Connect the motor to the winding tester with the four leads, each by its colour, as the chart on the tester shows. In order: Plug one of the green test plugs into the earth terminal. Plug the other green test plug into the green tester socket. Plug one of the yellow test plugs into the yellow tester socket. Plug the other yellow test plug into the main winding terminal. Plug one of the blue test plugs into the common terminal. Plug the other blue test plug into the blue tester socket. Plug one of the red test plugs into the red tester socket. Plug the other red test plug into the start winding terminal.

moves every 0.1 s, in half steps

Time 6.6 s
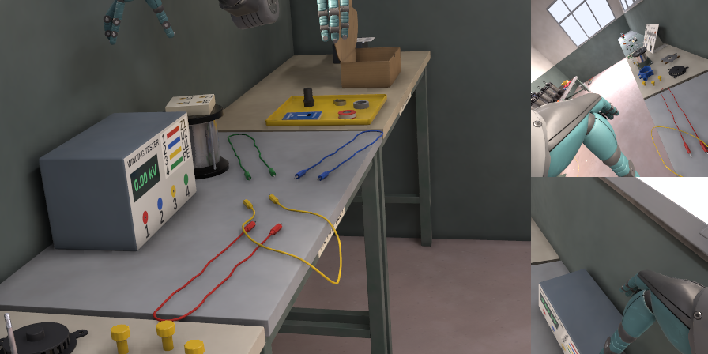C518 R430563702500600500400500491096t515488623i521606624m504606625r487607622e487562775 L522562657497600500507500600096t515512623i521394624m504394625r487393622e611541699

hold
Lm500502500
Li498500500m500519499r500511501
Li496500500m500544485r500542494
Li495500500m502555462r502563467
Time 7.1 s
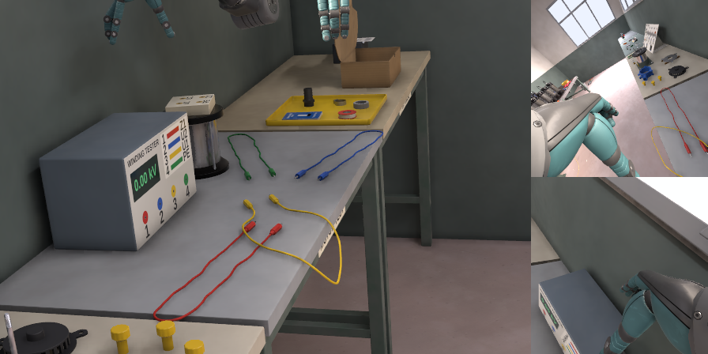C518 R430563702500600500400500491096t515488623i521606624m504606625r487607622e487562775 L522562657497600500507500600086t515512623i518395624m504428617r487423620e611541699

Lm502541456r503551448
Li498500500m502518469r503524456
Lr501504478
Lm500501494r500501493
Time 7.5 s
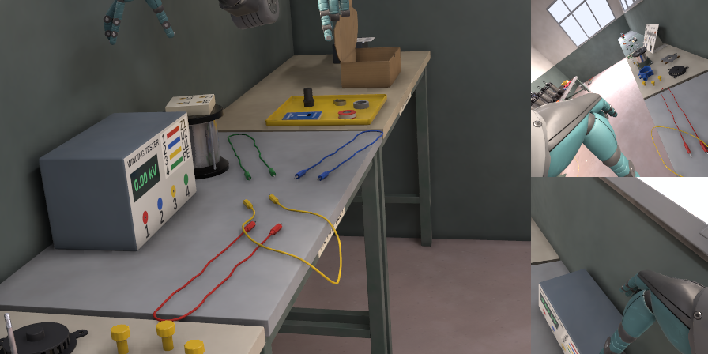C518 R430563702500600500400500491096t515488623i521606624m504606625r487607622e487562775 L522562657497600500507500600072t515512623i516395624m506457579r490461570e611541699

Lm500500495r500499496
Rm500498500 Lr500499497
Ri498500500m500481499r500489501
Ri496500500m500456485r500458494
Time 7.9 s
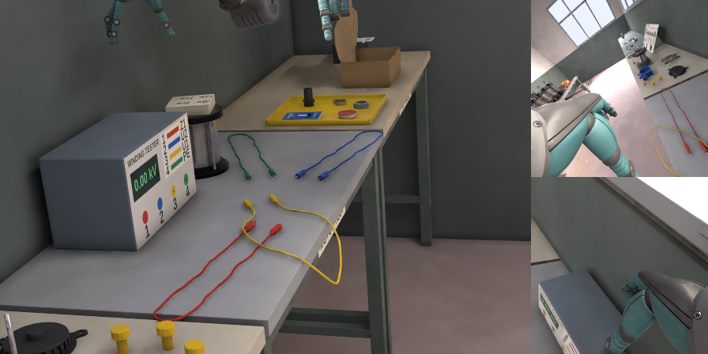C518 R430563702500600500400500491096t515488623i520606624m504594625r487600622e487562775 L522562657497600500507500600072t515512623i515395624m506456574r490460566e611541699

Ri495500500m502445462r502437467
Rm502459456r503449447
Ri498500500m502482469r502478457
Rr501496479
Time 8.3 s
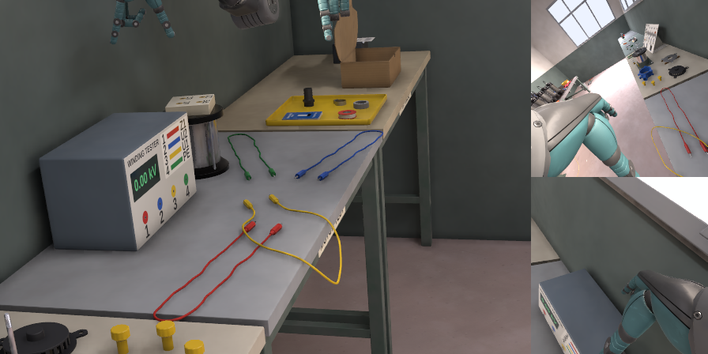C518 R430563702500600500400500491071t515488623i516605624m506544580r490540572e487562775 L522562657497600500507500600072t515512623i515395624m506456574r490460566e611541699

Rm500499494r500499493
Rt500501500i500499500m500500495r500500495 Lt500499500i500501500
R515514497498498499500t500512501i500489501e494504518 L505520507501500503500t500488501i500511501
R541534494496496500500t500514501i500488501e485508542 L510552519500498507500t500488501i500512501
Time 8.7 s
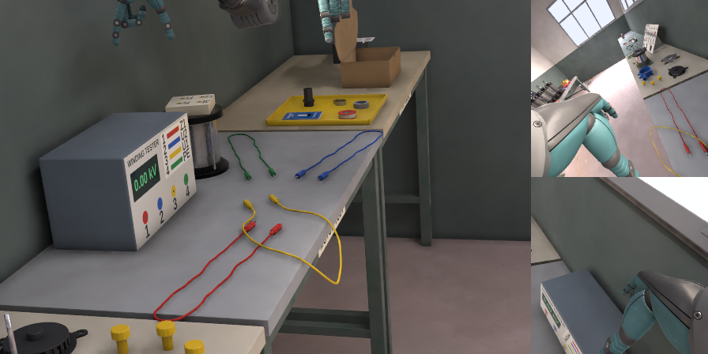C518 R432565701500600499400500490061t515495624i516598625m506544574r490540566e486563776 L522564658496600500507500600061t515505624i516402625m506456574r490460566e612541700

R567556493492494498500t500513499i499485495e474510564 L520586533500498512500t500487499i500515495
R582568490490494497500t500511493i500486488e463508571 L525602540501498514500t500489493i500514487
R587574490490492497500t501513485i501487483e461504567 L529606545500498516500t500487486i500514484
R588574491490492497500t500511485i501490488e463502560 L534602550500498516500t501489484i501511488
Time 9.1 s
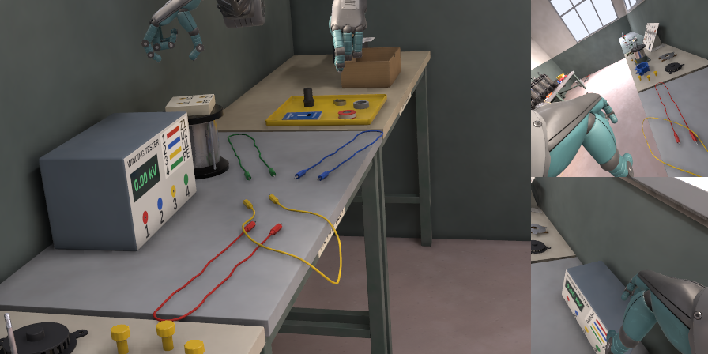C518 R448578699501600493401500485034t516512614i516579611m506544574r490540566e480564789 L527584666486599500505501600035t516488615i516421611m506456574r490460566e623546710

R589574498490492494500t501511489i501490494e457498554 L541596556501498514500t501488489i501510495
R590574504490492494500t501510495i501490499e448496546 L546592559499498513500t501488495i501509499
R588574512489490496500i501495500e439492541 L550588566499498513500t501490498i501505499
R586574520489490496500t500503499i500495500e457492538 L554582571501498514500t501492499i501505499
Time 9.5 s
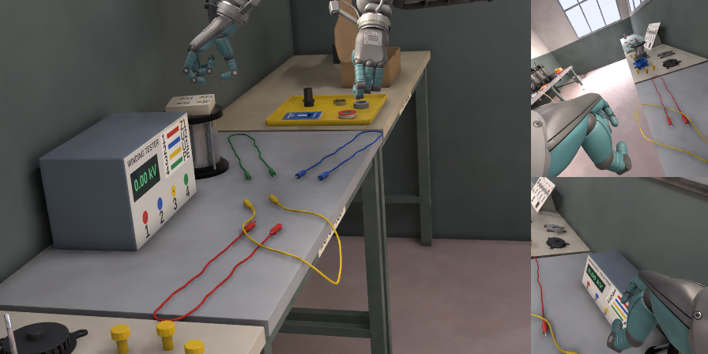C518 R466593699504599485402501479018t517523606i517569608m506544574r490540566e470564799 L536602679477597500503501600017t517475607i517431608m506457574r490460566e636547723

R585572529489492496500t500503500i500499500e488492544 L559574574502498513500t500497498i501507497m500500499r500500499
R587570534490492494500t500503499i501492497m500500499r500500498 L562568576500498512500t500502500i500503500m500500501r500500499
R584566542489490496500t500502500i500498500m500500501r501500500 L565558579499498513500t500500501m500500501r499500500
R582564550487490495500t500502500i500498500m500500501r501500500 L566552585501498514500t500499500i500502500m500500501r500500501
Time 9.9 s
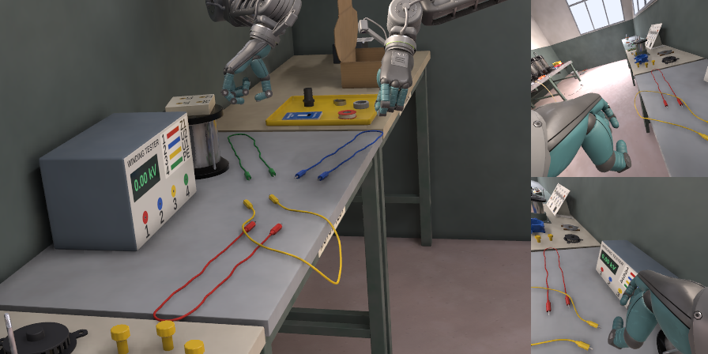C518 R483607706508597478404502473013t517526606i518565607m506543574r490540565e471562808 L549615694468595500502501600014t517474607i517434607m506457574r490460566e649542734

R579560560487490495500t501510497i501491497m500500498r500500499 L570542587501498514500t501488496i502512495m500500497r500500498e558458548
R576554568487490495500t500501500i500501500m500501500r499500500 L572536588501498514500t500499499i500500501m500499500r501500500
R570546575486488496500t500499501 L572524591501498514500t500501501i499496502m500500501
R564542586484488495500m500500502r500500501 L573516593501498514500r500500501
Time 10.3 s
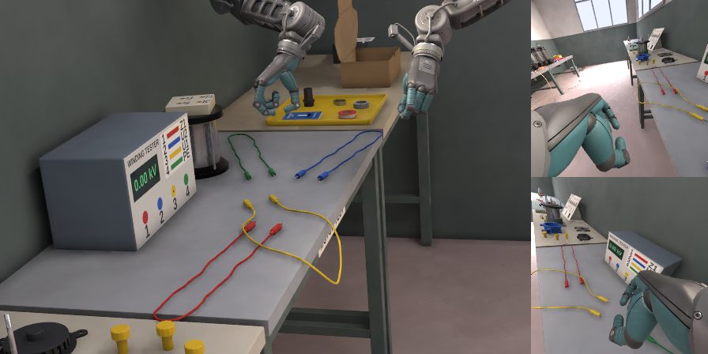C518 R498617720513594470406502465011t517529606i518565607m506544574r490540565e472558821 L563621712459591500500500600010t517471606i518436607m506457574r491460566e660533744

R552534597482488494500 L567508588501498514500
R541526605482486494500 L558506575499498513500e533454519
R530518600482486494500 L538504550499500509500
R520512588484488495500 L516502523500500504500
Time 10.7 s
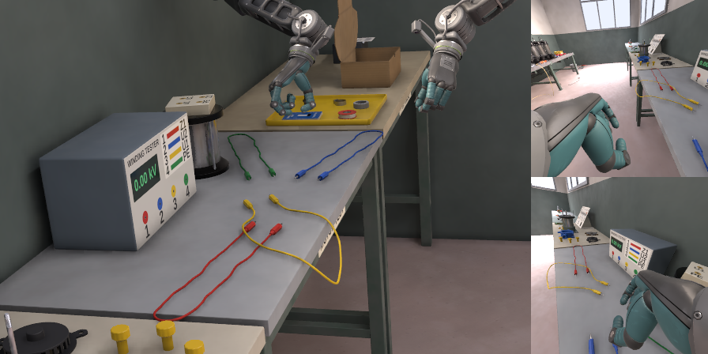C518 R507622740520589460410501456012t517528607i518566607m506544575r490540566e467550835 L573622725452588500500500600012t517472606i517434608m506457575r490460566e667524749

R511506560490492497500
R505502528
R501498503498500499500
R501500498
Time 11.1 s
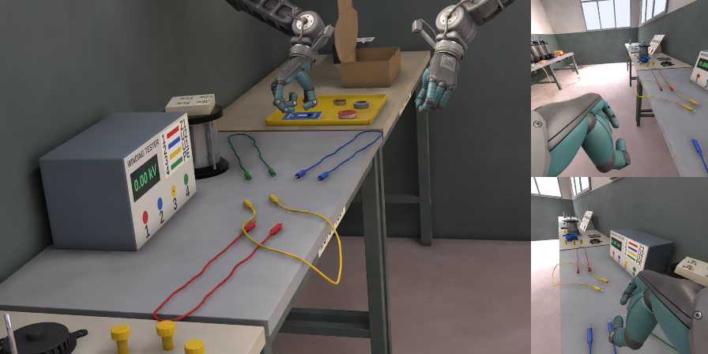C518 R508622745522588457411500454012t517528607i518566607m506544575r490540566e464546840 L573622725452588500499500600012t517472606i517434608m506457575r490460566e667524749

hold
hold
B501500496
B503500490
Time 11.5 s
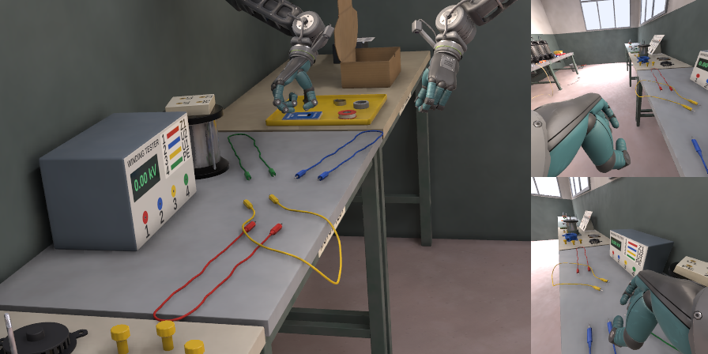C518 R508622745522588457411500455012t517528607i518566607m506544575r490540566e464546840 L573622725452588500500500600012t517472606i517434608m506457575r490460566e667524748

B505500482
B507500475
B510500467
B512501460
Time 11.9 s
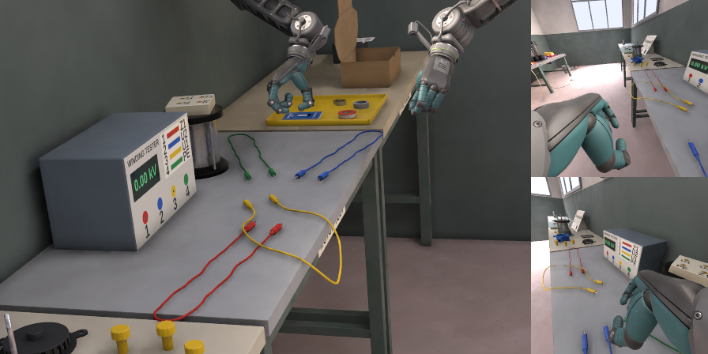C518 R504622745518588456408500462012t517528607i518566607m506544575r490540566e467546842 L567622720452588504508500600012t517472606i517434608m506457575r490460566e663524738

B514501454
B517501448
L500500500 B519502441
B521504435
